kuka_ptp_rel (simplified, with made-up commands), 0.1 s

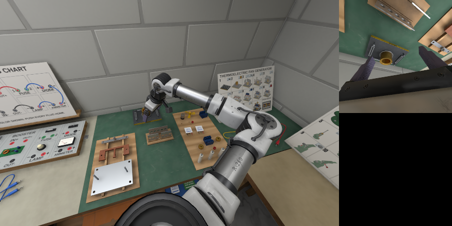R joints 62 94 -84 111 -85 74 0, 752 7 123, 23 26 -94, -76 65 -1, 110. Torso joints 661. Base. Camera 252 -12 591, 72 -11 -69, -15 -99 0

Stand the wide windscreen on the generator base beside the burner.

PTP_REL {A1 4.14, A2 -0.85, A3 -0.08, A4 5.01, A5 -3.28, A6 -2.60, A7 5.48}
